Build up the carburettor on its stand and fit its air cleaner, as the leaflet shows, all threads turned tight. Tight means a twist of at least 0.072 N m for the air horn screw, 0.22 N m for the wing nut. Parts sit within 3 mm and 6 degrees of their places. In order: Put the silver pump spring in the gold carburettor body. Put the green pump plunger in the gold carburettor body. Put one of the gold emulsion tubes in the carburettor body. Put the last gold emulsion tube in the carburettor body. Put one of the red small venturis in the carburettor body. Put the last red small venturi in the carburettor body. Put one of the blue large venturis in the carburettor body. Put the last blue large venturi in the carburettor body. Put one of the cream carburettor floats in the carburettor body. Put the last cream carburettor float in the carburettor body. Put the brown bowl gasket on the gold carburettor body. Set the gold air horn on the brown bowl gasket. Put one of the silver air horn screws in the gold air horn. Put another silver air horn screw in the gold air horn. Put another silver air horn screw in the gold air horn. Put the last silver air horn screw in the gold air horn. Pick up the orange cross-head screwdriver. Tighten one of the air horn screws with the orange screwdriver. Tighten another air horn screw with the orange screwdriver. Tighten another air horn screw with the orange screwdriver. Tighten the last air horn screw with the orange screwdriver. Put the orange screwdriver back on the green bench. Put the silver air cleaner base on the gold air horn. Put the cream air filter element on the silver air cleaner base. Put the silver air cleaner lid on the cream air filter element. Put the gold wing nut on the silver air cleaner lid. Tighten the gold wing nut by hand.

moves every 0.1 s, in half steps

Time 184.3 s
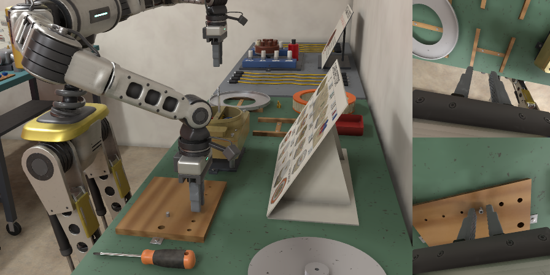C521 R489626474500600500476500403021e430536452 L507582632500600500476500403032e465526691

hold
hold
R500500500500500500495
hold
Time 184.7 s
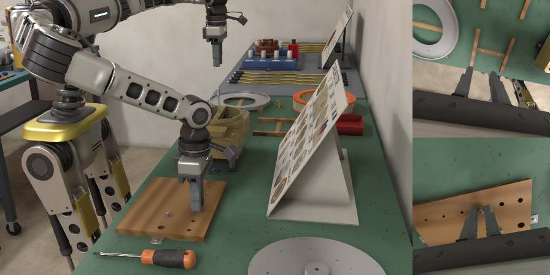C521 R489626474500600500476500403016e430536452 L507582632500600500476500403032e465526691

R500500500500500500495
hold
R500500500500500500497
hold
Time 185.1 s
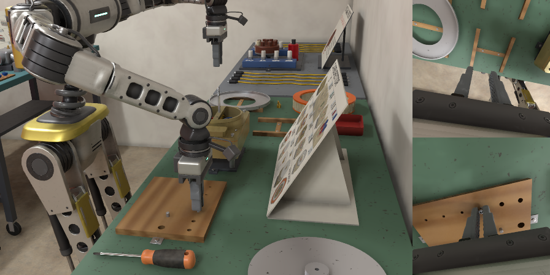C521 R489626474500600500476500403009e430536452 L507582632500600500476500403032e465526691

hold
hold
R500484500500500500497
R500470503
R499462517
